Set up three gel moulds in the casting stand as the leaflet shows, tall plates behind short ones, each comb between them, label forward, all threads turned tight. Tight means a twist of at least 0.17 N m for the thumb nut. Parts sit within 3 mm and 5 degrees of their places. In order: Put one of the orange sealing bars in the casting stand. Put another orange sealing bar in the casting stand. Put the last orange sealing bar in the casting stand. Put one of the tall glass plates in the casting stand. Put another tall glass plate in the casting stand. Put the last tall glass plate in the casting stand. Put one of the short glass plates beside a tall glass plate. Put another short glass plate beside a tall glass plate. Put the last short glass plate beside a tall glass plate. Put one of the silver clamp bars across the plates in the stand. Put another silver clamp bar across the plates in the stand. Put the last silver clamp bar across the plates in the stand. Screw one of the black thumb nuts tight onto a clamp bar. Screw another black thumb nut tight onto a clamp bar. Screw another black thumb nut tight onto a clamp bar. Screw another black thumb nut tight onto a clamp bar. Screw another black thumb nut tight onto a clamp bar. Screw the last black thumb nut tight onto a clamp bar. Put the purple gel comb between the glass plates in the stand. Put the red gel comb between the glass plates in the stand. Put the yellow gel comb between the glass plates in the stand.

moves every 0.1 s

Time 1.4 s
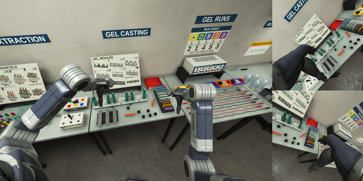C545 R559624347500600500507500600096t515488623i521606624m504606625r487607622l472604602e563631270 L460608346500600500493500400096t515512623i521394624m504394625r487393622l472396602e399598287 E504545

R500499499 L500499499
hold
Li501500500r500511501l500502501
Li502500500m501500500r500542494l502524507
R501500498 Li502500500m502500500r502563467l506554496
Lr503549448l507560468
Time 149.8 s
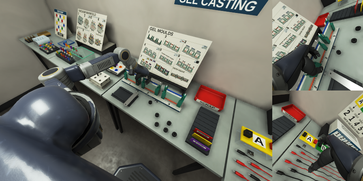C549 R638606261500600500560500580096t515488623i521606624m504606625r487607622l472604602e610595174 L511627374500600500402500482037t515479625i524427625m506427626r490460566l479461560e422578329 E537549

L479518486500532500500e500515495
L478518486500532500500e503513498
L478517485500532500500e504509500
L477518485500531500500e504508500
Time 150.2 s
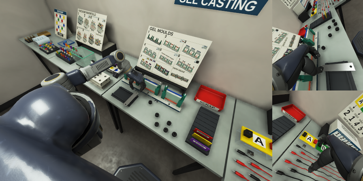C549 R637606261500600500560500580096t515488623i521606624m504606625r487607622l472604602e610595174 L502635368501600500405501530037t515479625i524427625m506427626r490460566l479461560e422584327 E537549

L476518485500529500500e504506501
L478516486500525501500e503503501
L483512489500518501500e502501501
L492505494500509500500
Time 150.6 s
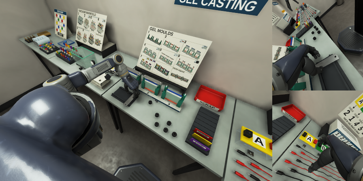C549 R638606261500600500560500580096t515488623i521606624m504606625r487607622l472604602e610595174 L494641363500600500419500559037t515479625i524427625m506427626r490460566l479461560e423586326 E537549

hold
hold
hold
L499500500
L499503500
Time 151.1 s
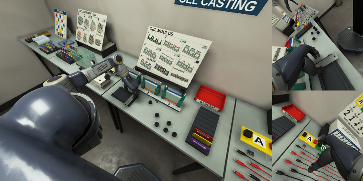C549 R637606261500600500560500580096t515488623i521606624m504606625r487607622l472604602e610595174 L493642363500600500419500559037t515479625i524427625m506427626r490460566l479461560e423586326 E537549

L499511499
L500516499501499500500
L500517499
L499515499t500494500i500504500m500505500
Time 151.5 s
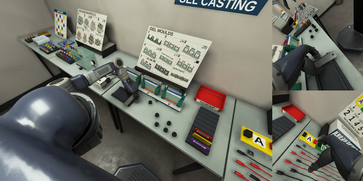C549 R637606261500600500560500580096t515488623i521606624m504606625r487607622l472604602e610595174 L493649363500600500419500558037t515479625i524427625m506427626r490460566l479461560e423589325 E537549

L500512499
L500507500t500495500i500505500m500506500
L499503499t500495500i500505500m500506500
Lt500500499m500501500
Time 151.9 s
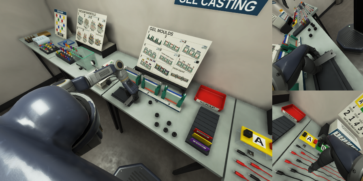C549 R637606261500600500560500580096t515488623i521606624m504606625r487607622l472604602e610595174 L493651363500600501419500559026t515474625i524433625m506433626r490460566l479461560e424591325 E537549

Lt500497499i500501500m500502499
Lt501487497i499504499m500506498r500500498l500499498
Lt502479494i499508498m500509496r500500497l500500497
Lt502476493i499510497m500511496r500500497l501500497
Lr500500497l501500497
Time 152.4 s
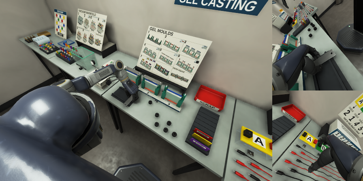C549 R638606261500600500560500580096t515488623i521606624m504606625r487607622l472604602e610595174 L493651363500600501419500559024t515472624i524433625m506434625r490460563l479461557e424591325 E537549

Li498511497m499512496r500500497
L500497500r500500497l500500498
L501491499r500500497l500500498
L505485498500497500500e498492503
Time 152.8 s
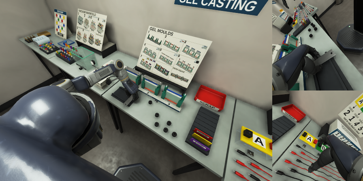C549 R637606261500600500560500580096t515488623i521606624m504606625r487607622l472604602e610595174 L494650363500600501419500559024t515472624i523433625m506434626r490460560l479461554e424591325 E537549

L515482497500492500500r500499497l500499498
L525480496500485500500
L536476495500478500500
L542473495501473501500r499499499l500499499e502490506
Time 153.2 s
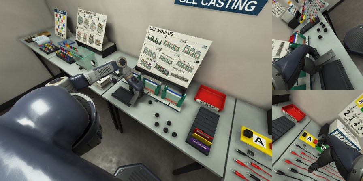C549 R637605261500600500560500580096t515488623i521606624m504606625r487607622l472604602e610595174 L504641362500600500408500539024t515472624i523433625m506434626r490459557l479460552e424588326 E537549

L543472494501471500500e503484509
L541473494500470500500
L540473495500469500500r500499499l500499499
L539474496501469500500
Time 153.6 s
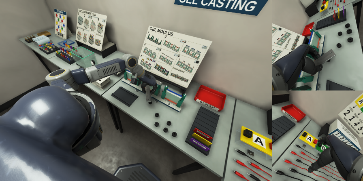C549 R638606261500600500560500580096t515488623i521606624m504606625r487607622l472604602e610595174 L523629360498600500400498495024t515472624i523433625m506434626r490458556l478459551e427580331 E537549

L540475497500469500500
L541476498500469499500
L543478499500469499500e544474523
L546484500500470499500
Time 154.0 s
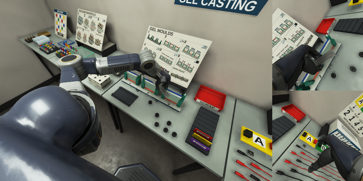C549 R637605261500600500560500580096t515488623i521606624m504606625r487607622l472604602e610594174 L541619359498600500413498452024t515472624i523433625m506434626r490458556l478458551e441569341 E537549

L548494501500471499500
L545502502500474499500
L534508501500481500500
L521509500500488500500
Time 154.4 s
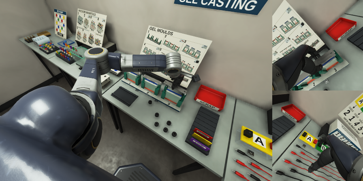C549 R637605261500600500560500580096t515488623i521606624m504606625r487607622l472604602e610594174 L559618360499600499434498425024t515472624i523433625m506434626r490458556l478458551e465567346 E537549

L508505500
hold
hold
hold
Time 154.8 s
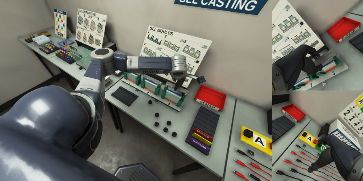C549 R637605261500600500560500580096t515488623i521606624m504606625r487607622l472604602e610594174 L563620360498600499439498420024t515472624i523433625m506434626r490458556l478458551e468567346 E537549

hold
hold
L498499500
hold
hold
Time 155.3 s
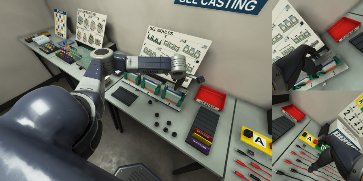C549 R637605261500600500560500580096t515488623i521606624m504606625r487607622l472604602e610594174 L563620360498600499439498421024t515472624i523433625m506434626r490458556l478458551e468567346 E537549

hold
L499500500
L499503500
L498505500500501499500
L498505500e497499500
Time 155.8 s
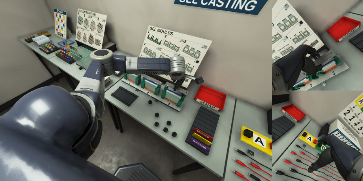C549 R637605261500600500560500580096t515488623i521606624m504606625r487607622l472604602e610594174 L562622361499600499439498421024t515472624i523433625m506434626r490458556l478458551e467568346 E537549

L498504500e500498500
L498504500e500502500
L499505500
L499505499
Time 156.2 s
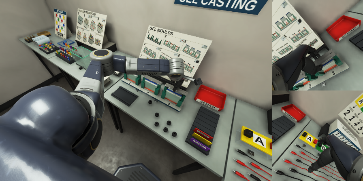C549 R637605261500600500560500580096t515488623i521606624m504606625r487607622l472604602e610594174 L562624361499600499439498421024t515472624i523434625m506434626r490458556l478458551e467568346 E537549

L499505499t501478493i499511497r500499500
L499505500
L499505500
L499503500
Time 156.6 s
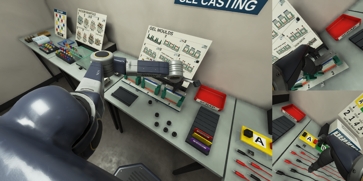C549 R637605261500600500560500580096t515488623i521606624m504606625r487607622l472604602e610594174 L562627361499600499439499421024t515472624i523434625m506434626r490457556l478458551e467570346 E537549

hold
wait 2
Lt500488497i500505499m500506498
Lt500499500i500501500m500501500
Lt500501500i500498500m500499500
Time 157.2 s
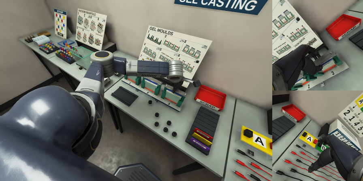C549 R637605261500600500560500580096t515488623i521606624m504606625r487607622l472604602e610594174 L562627361499600499439499421025t515474625i524433625m506434626r490457556l478458551e467570346 E537549

Lt500502500i500497500m500497500
L499500499t500503500i500496500m500496500
Lt500505500i500496500m500495500r500501502l500501501
Lt500503500r500500504l501503503
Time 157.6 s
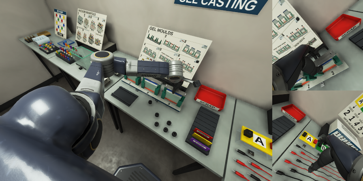C549 R637605261500600500560500580096t515488623i521606624m504606625r487607622l472604602e610594174 L562627361499600499439498421033t515477625i524429625m506429626r490457556l478458551e467570346 E537549

Lr500501504l500501504
Lr500503504l500501503
Lr500502504l501501505
Lr500501505
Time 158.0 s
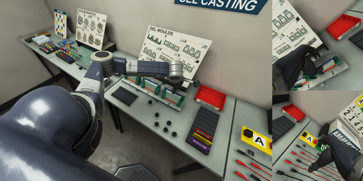C549 R637605261500600500560500580096t515488623i521606624m504606625r487607622l472604602e610594174 L562627361499600499439498421036t515479625i524428625m506427626r490460562l478461556e467570346 E537549

L499499500l501500504
L499495499t500499500i500501500m501501500
L498488498r500500501
L496485491501504500500
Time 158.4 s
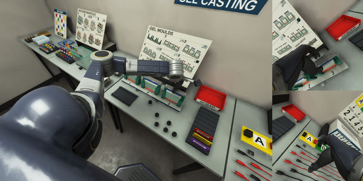C549 R637605261500600500560500580096t515488623i521606624m504606625r487607622l472604602e610594174 L562625360499600498439498421035t515478625i524428625m507428626r490460566l479461560e467569346 E537549

L493487480501509500500
L488494467501514499500e485498499
L485504456501520499500e479502498
L484516452501525499500e476508497
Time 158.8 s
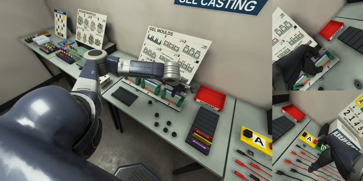C549 R637606261500600500560500580096t515488623i521606624m504606625r487607622l472604602e609595174 L558623347500600501423501436035t515478625i524429625m507428626r490460566l479461560e460569346 E537549

L485527453500527499500e478516495
L486532456500527498500e479517494
L487532458500525498500
L488528463500520499500
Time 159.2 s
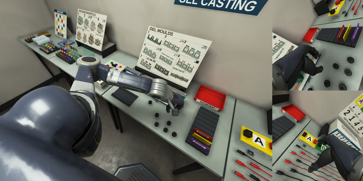C549 R637606261500600500560500580096t515488623i521606624m504606625r487607622l472604602e610595174 L552636327503600501404503471035t515478625i524429625m507428626r490460566l479461560e451576343 E537549

L491521472500514499500
L494513482500508499500
hold
hold
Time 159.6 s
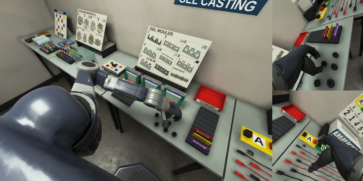C549 R637606261500600500560500580096t515488623i521606624m504606625r487607622l472604602e610595174 L550642319504600501401505485035t515478625i524429625m507428626r490460566l479461560e449580342 E537549

hold
hold
L500509500
L500518500
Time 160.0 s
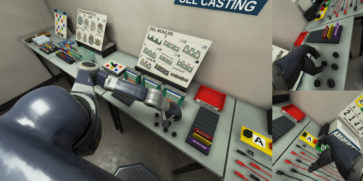C549 R637606261500600500560500580096t515488623i521606624m504606625r487607622l472604602e610595174 L550644319504600501401504485035t515478625i524429625m507428626r490460566l479461560e449581342 E537549

L500520499
L499519500500500500500t500495500i500504500m500505500e502508498
L499515500t500494500i500505500m500506500e501506498
L499510500t500494500i500505500m500506500
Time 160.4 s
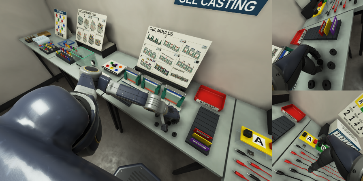C549 R637606261500600500560500580096t515488623i521606624m504606625r487607622l472604602e610595174 L550652319504600501401504485027t515474625i524432625m507432626r490460566l479461560e449585340 E537549

L499505499t500495500i500505500m500506500
Lt501495500i500505500m500506500
Lt501494500i500505500m500506500
Lt501498499i500501500m499502499
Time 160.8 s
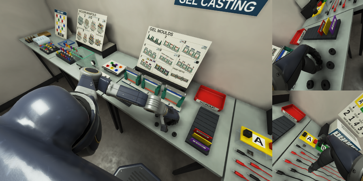C549 R638606261500600500560500580096t515488623i521606624m504606625r487607622l472604602e610595174 L551653319504600501401504485019t514472625i524437626m507438626r490460566l479461560e450586340 E537549

Lt501492498i500503499m499504498r500500499l500500499
Lt502485496i499505498m499506497r500500497l500500497
Lt502481495i499507498m500508497
Lr500500497l501500497
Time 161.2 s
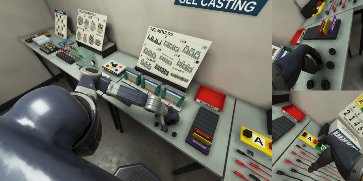C549 R638606261500600500560500580096t515488623i521606624m504606625r487607622l472604602e610595174 L551653319504600501401504485017t514470625i524438625m506439626r490460563l479461557e450586340 E537549

L499501500i499507498r500500497
L499495501t502483495l501499498
L499488504500499500500r500500497l500500498
L497482514500495500500
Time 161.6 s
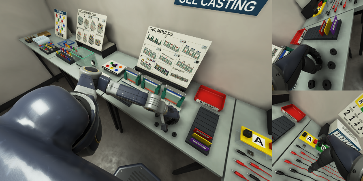C549 R637606261500600500560500580096t515488623i521606624m504606625r487607622l472604602e610595174 L550651320504600501401504484017t514470625i524438625m506439626r490460560l479460555e449585340 E537549

L494478525500491500500i498508497m499509496r500499497l500500498
L493473536500486499500
L492470544500481500500e489481502
L491468548500478500500i499508498r500499498l500499499e492481502
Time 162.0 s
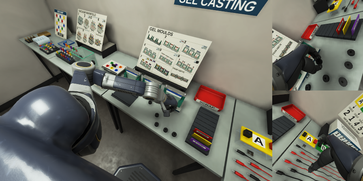C549 R637606261500600500560500580096t515488623i521606624m504606625r487607622l472604602e610595174 L548641332504600501405504468017t514470625i524438625m506439626r490459558l479460553e445578341 E537549

L491466549500478500500e495482502
L491466549500477500500e498481503
L491468548500477500500t501483495m500508497r499499499l500499499
L492472549500479500500
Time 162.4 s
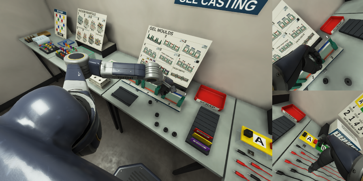C549 R637605261500600500560500580096t515488623i521606624m504606625r487607622l472604602e610594174 L544624357503600502425504434017t514470625i524438625m506439626r490458556l478459551e443569342 E537549

L493478548500482500500
L494488540500487500500
L496496529501491501500e506496502
L498499515e506495502
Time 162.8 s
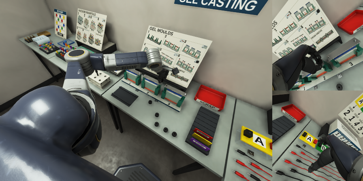C549 R637606261500600500560500580096t515488623i521606624m504606625r487607622l472604602e610595174 L541619375502600502441503420017t514470624i524438625m506439626r490458556l478458551e446567343 E537549

L499500504501499500500
hold
hold
hold
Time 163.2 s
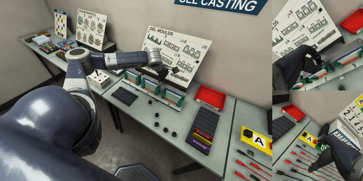C549 R637605261500600500560500580096t515488623i521606624m504606625r487607622l472604602e610594174 L541619376502600503441503419017t514470624i524438625m506439626r490458556l478458551e446566343 E537549

L499502498
L499504497501500499500
L499505497
L498505498500500499500
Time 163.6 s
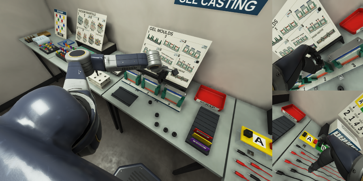C549 R637605261500600500560500580096t515488623i521606624m504606625r487607622l472604602e610595174 L541621375503600503441505419017t514470624i524438625m506439626r490458556l478458551e445567343 E537549

L499505499
L499505500
L499506499
L499505499
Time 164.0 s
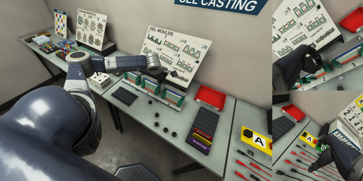C549 R637605261500600500560500580096t515488623i521606624m504606625r487607622l472604602e610595174 L541623376503600503441505419017t514470624i524438625m506438626r490458556l478458551e445569342 E537549

hold
hold
hold
L500501499498500502500t501489497i499506498m500506498
L500500500496500504500t500497500i500501500m500501500
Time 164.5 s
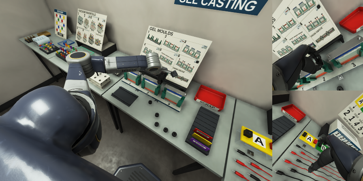C549 R637605261500600500560500580096t515488623i521606624m504606625r487607622l472604602e610595174 L541623376502600502441503419017t514470624i524438625m506438626r490458556l478458551e446569343 E537549

L495500504t500501500i500499500m500499500
L489500506t500502500i500497500m500497500
L482499502t500503500i500497500m500496500e487497496
L483499493t500505500i500496500m500493500r500500501l500500501
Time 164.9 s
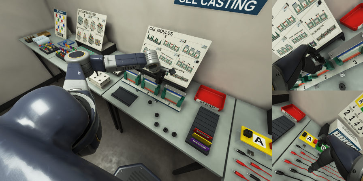C549 R637606261500600500560500580096t515488623i521606624m504606625r487607622l472604602e609595174 L537623377500600500441500419024t514472625i525431626m506436626r490458556l478458551e443568342 E537549

L505499481i499498499r500500503l500500503
L529500474t501502499m500497499r500501503l500501503
L536500489i499508498r500502506l501502505e533500509
L526499511t501500500i499506499r500501504l501501503e524499506
